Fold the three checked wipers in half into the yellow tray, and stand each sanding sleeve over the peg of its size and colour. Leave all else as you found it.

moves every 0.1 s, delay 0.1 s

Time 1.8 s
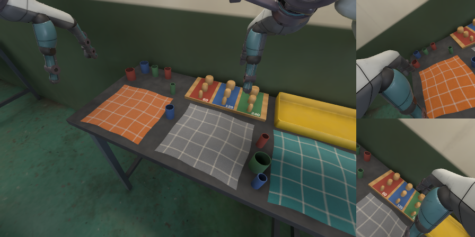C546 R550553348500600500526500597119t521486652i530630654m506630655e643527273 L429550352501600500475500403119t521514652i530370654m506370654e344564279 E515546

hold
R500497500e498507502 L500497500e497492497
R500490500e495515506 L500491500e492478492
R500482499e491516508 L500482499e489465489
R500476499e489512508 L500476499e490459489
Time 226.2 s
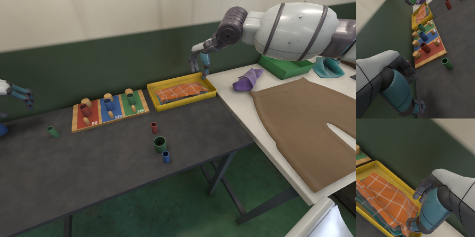C548 R526598413500600500447500585052t521522653i530594654m506594654e639538332 L343601351488598516422501438058t521481653i530403654m506403655e354553221 E468549

L455504488502502503500
L455505488502502503500e500497501
L460508491
L466510494501501502500
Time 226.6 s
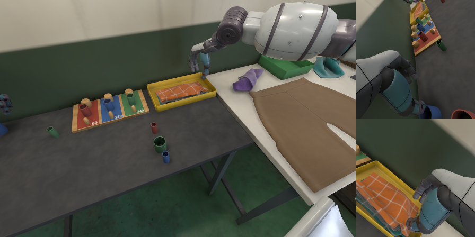C548 R526599413500600500447500585052t521522653i530594654m506594654e639539332 L325604347486597520420501440058t521481653i530403654m506403655e354554222 E468549

L474512497
L481510498
L491505500500500501500
L497501500
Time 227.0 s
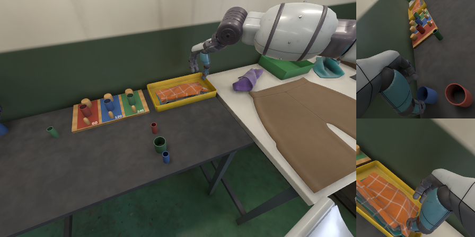C548 R526599413500600500447500585052t521522653i530594654m506594654e639538332 L317608345486597521419500441058t521481653i530403654m506403655e356555226 E468549

hold
hold
L500504500
L500509499
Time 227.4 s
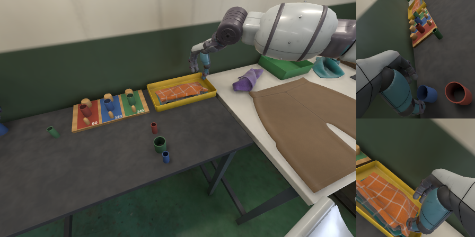C548 R526599413500600500447500585052t521522653i530594654m506594654e639538332 L316608345485597521419500441058t521481653i530403654m506403655e356555226 E468549

L500514499
L500517499
L500518500
L500518500
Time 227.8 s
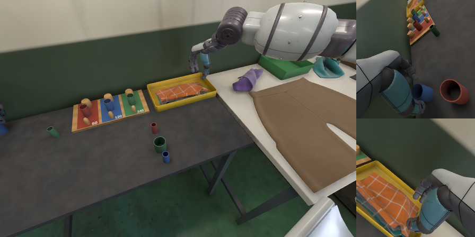C548 R526599413500600500447500585052t521522653i530594654m506594654e639538332 L316615345485597520419500441058t521481653i530403654m506403655e356558226 E468549

L501514500e501503500
L501509500
L500503500
L500502500
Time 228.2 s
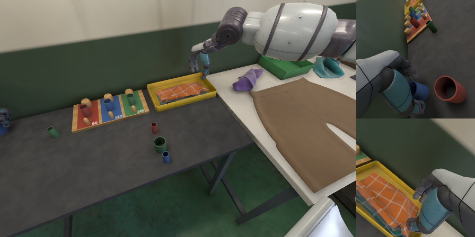C548 R526599413500600500447500585052t521522653i530594654m506594654e639539332 L316619345485597520419500441058t521481653i530403654m506403655e357560226 E468549

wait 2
Lt500497500i500501500m500502500
Lt500494500i500504500m500505500
Lm500505500
Lt500496500i500504500m500505500
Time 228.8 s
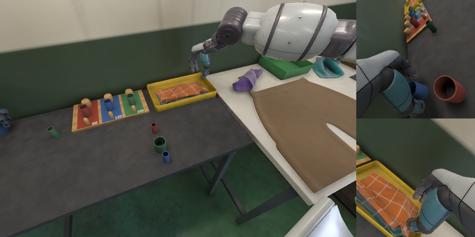C548 R526599413500600500447500585052t521522653i530594654m506594654e639539332 L316619345485597520419500441052t521477653i530405654m506406655e357560226 E468549

Lt500497500i500504500m500505500
Lt500497500i500504500m500505500
Lt500497500i500504500m500505500
Lt500497500i500504500m500505500
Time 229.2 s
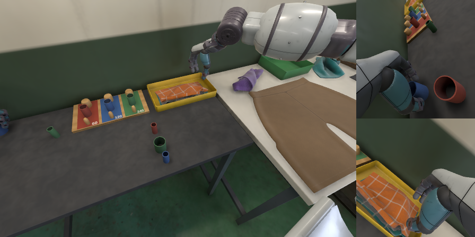C548 R526599413500600500447500585052t521522653i530594654m506594654e639539332 L316619345485597520419500441042t521474653i530410654m506412655e357560226 E468549

Lt500497500i500504500m500505500
Lt500501500m500500499
Li500504500m500499499
hold
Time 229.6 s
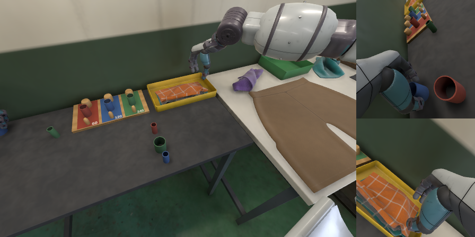C548 R526599413500600500447500585052t521522653i530594654m506594654e639539332 L316619345485597520419500441039t521474653i530414654m506414655e357560226 E468549

Li500504500
Lt500498500i500499500
Lt501494500i500501500m500501500
Lt501494499
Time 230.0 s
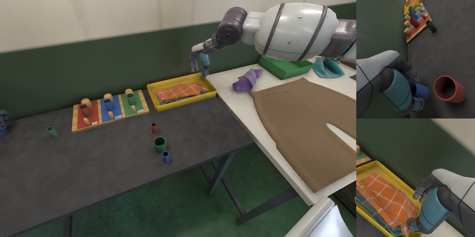C548 R526599413500600500447500585052t521522653i530594654m506594654e639539332 L316619345485597520419500441039t521474653i530416654m506413654e357560226 E468549

Lt500496500
Lt500496499i499504499m500503499
Lt500496499
Lt500494499i500505499
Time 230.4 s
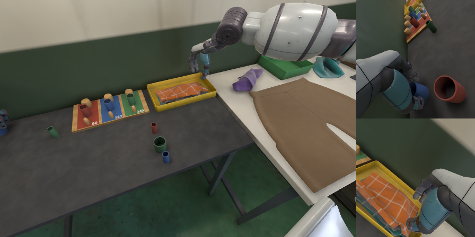C548 R526599413500600500447500585052t521522653i530594654m506594654e639539332 L316619345485597520419500441037t521472653i530416654m506413654e357560226 E468549

hold
L500498500m500502500
L500491500
L501482501
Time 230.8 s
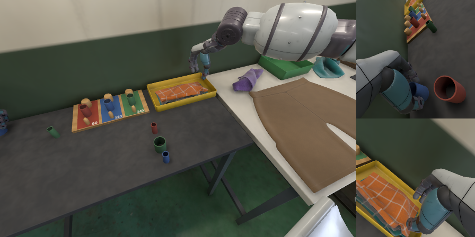C548 R526599413500600500447500585052t521522653i530594654m506594654e639539332 L316619345485597520419500441036t521472653i530417654m506414654e357559226 E468549

L506475502500501500500
L514473504499502500500
L524476508499502499500
L532481513500503499500e498491500
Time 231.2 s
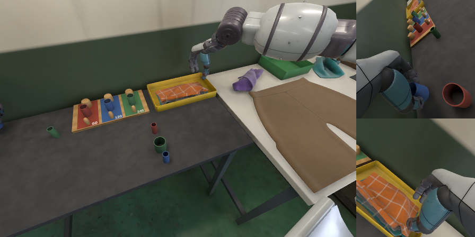C548 R526599413500600500447500585052t521522653i530594654m506594654e639539332 L320609347485597520418499443036t521472653i530417654m505414654e356556225 E468549

L537487514
L539490515499502500500
L539492515t500493499m500503499
L540494516500501499500
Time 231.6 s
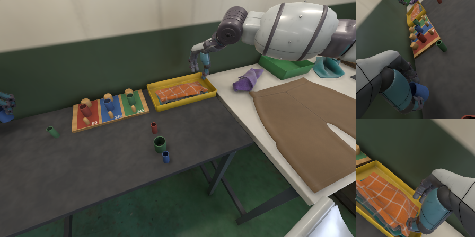C548 R526598413500600500447500585052t521522653i530594654m506594654e639538332 L336603353486597520416499445036t521472653i530417654m505414654e355554226 E468549

L539496516501501499500e502500505
L539496516501502499500e502497508
L539496516t500492499i499505499
L540498516
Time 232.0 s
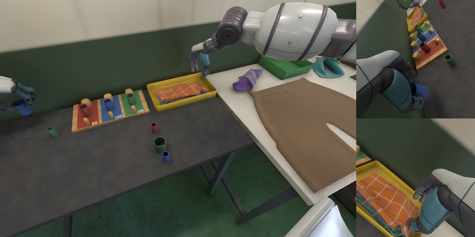C548 R526598413500600500447500585052t521522653i530594654m506594654e639538332 L353601360486597520416499446036t521472653i530417654m505414654e356553229 E468549

L539497517500501500500
L538498517
L539498517500501499500e507500515
L539499517500502499500e507497515
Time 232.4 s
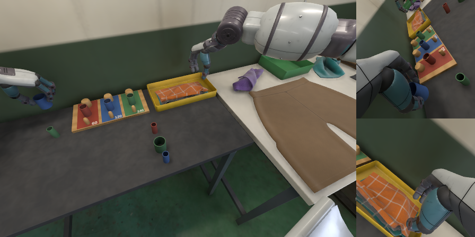C548 R526598413500600500447500585052t521522653i530594654m506594654e639538332 L370600367486597520415499447036t521472653i530417654m505414654e359554235 E468549

L539499517
L539501517
L538500518501501500500
L538500518501502500500e511500521
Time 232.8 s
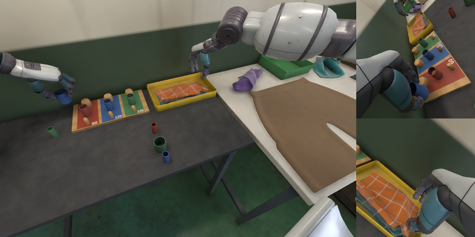C548 R526598413500600500447500585052t521522653i530594654m506594654e639538332 L386600375487597520414500449036t521472653i530417654m505414654e363554243 E468549

L538500519e512497523
L538500520500502500500e514498523
L538501520e515500523
L537502519500502499500e516501524
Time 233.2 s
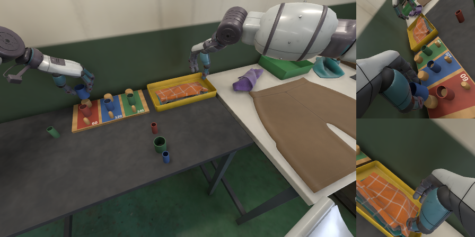C548 R526599413500600500447500585052t521522653i530594654m506594654e639539332 L403600384488597521413499451036t521472653i530417654m505414654e369553253 E468549

L532506517
L525511514501501500500
L517513510
L512512507501501500500
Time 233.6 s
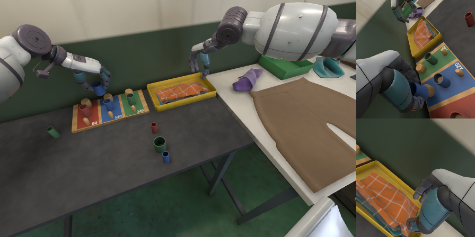C548 R526599413500600500447500585052t521522653i530594654m506594654e639538332 L415603391488597521412500453036t521472653i530417654m505414654e374555260 E468549

L506507504
L502502501
hold
hold
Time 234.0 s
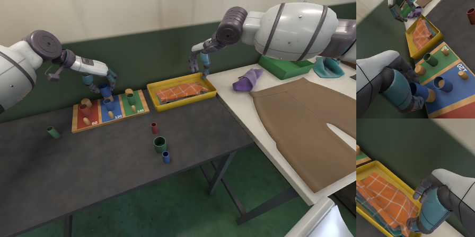C548 R526599413500600500447500585052t521522653i530594654m506594654e639538332 L417606392489597522412500453036t521472653i530417654m505414654e375557261 E468549

L500501499
L500502499
L500503499
L500503500
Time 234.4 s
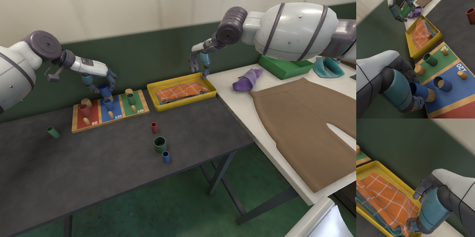C548 R526599413500600500447500585052t521522653i530594654m506594654e639538332 L417606392489597522412500453036t521472653i530417654m505414654e375557261 E468549

L500504500
L500505500
L500506500
L500507500
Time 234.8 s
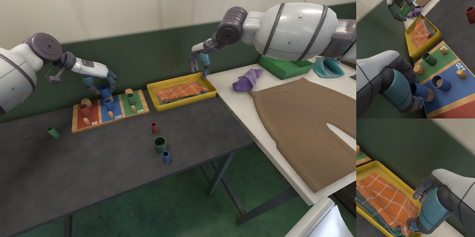C548 R526599413500600500447500585052t521522653i530594654m506594654e639538332 L417608392489597522412500453036t521472653i530417654m505414654e375558261 E468549

L500507500
L500508500
L500508500e500500500
L500508499
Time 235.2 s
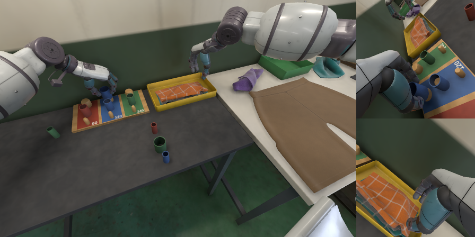C548 R526599413500600500447500585052t521522653i530594654m506594654e639538332 L417611392489597522412500453036t521472653i530417654m505414654e376560261 E468549

L500507500
L500508500t499492499i500505499
hold
hold
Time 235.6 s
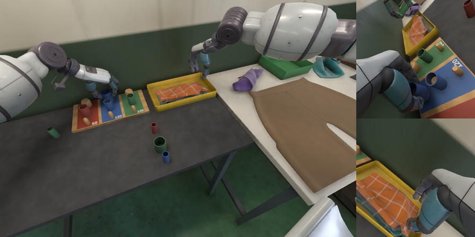C548 R526599413500600500447500585052t521522653i530594654m506594654e639538332 L417615392489597522412500453036t520472653i530417654m505414654e376561261 E468549

L500500500
hold
Lt500494499i500504499
Lt500498500i500501500m500501500
Lt500501500i500499500m500499500
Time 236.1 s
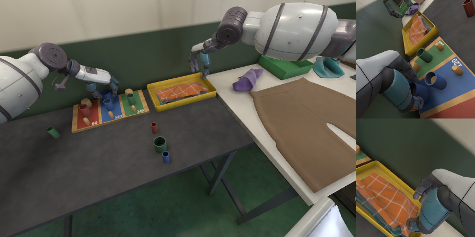C548 R526599413500600500447500585052t521522653i530594654m506594654e639538332 L417615392489597522412500453036t520472653i530417654m505414654e376561261 E468549

hold
Lt500501500i500499500m500499500
Lt500501500i500499500m500499500
Lt500503500i500497500m500497500
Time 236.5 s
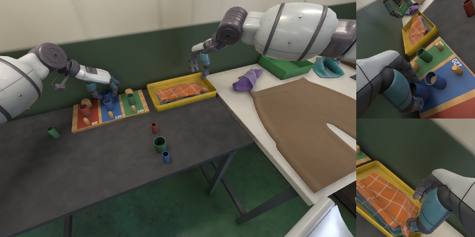C548 R526599413500600500447500585052t521522653i530594654m506594654e639538332 L417615392489597522412500453039t520474654i530416655m505412654e376561261 E468549

Lt501506500i500491500m500493500
Lt501508500i500488500m500490500
Lm501493500
Lt501503500
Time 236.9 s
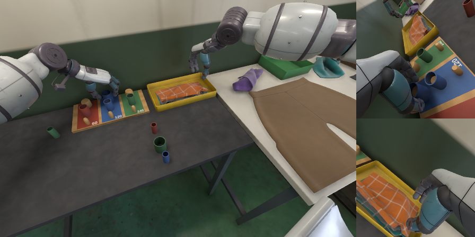C548 R526599413500600500447500585052t521522653i530594654m506594654e639538332 L417615392489597522412500453055t521480654i530406655m505404654e376561261 E468549

hold
hold
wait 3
L500490500
L500480500
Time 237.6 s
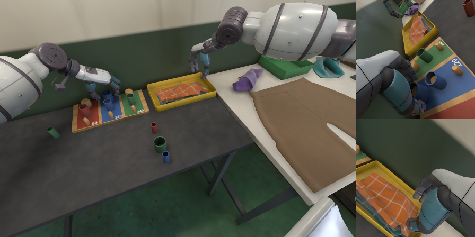C548 R526599413500600500447500585052t521522653i530594654m506594654e639538332 L417613392489597522412500453059t521482654i530403655m506403654e376560261 E468549

L500474500
L500477500499500500500
L500486500
hold
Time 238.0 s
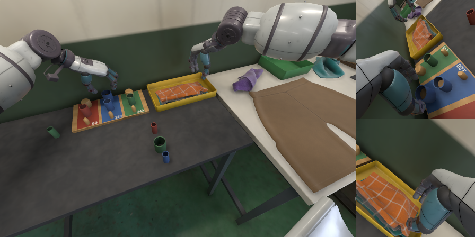C548 R526599413500600500447500585052t521522653i530594654m506594654e639539332 L417604392489597521412500453059t521482654i530403655m506403654e375556261 E468549

L500500500
hold
L499499499
L492498495500499500500e494496493
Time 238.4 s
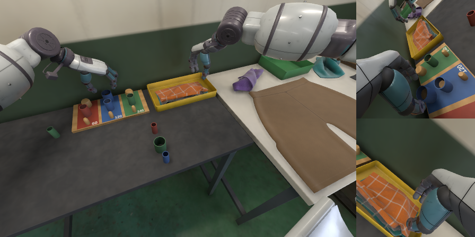C548 R526599413500600500447500585052t521522653i530594654m506594654e639538332 L417604391489597521412500453059t521482654i530403655m506403654e375556261 E468549

L484497490e489495487
L476494485501498500500
L470494481501497500500
L466493478501497500500
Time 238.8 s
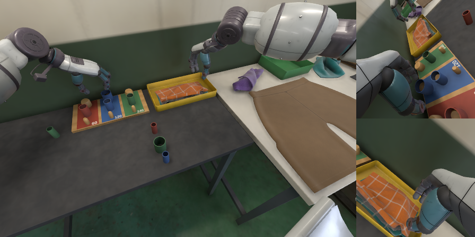C548 R526598413500600500447500585052t521522653i530594654m506594654e639538332 L408602386487597522413500450059t521482654i530403655m506402654e369555253 E468549

L463495476500497500500e481496471
L463496476500497500500e482495471
L463498475500496500500e484499472
L463501475500496500500e485500471
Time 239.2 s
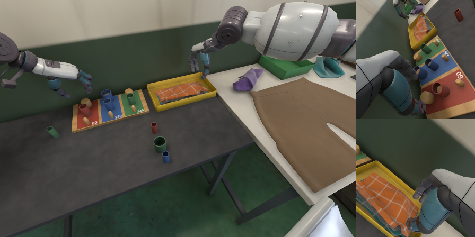C548 R526598413500600500447500585052t521522653i530594654m506594654e639538332 L392600375486597522416500446059t521482654i530403655m506402654e362554241 E468549

L462500475500497500500e486498470
L463500474499497500500
L464500474499497500500
L464502474499497500500
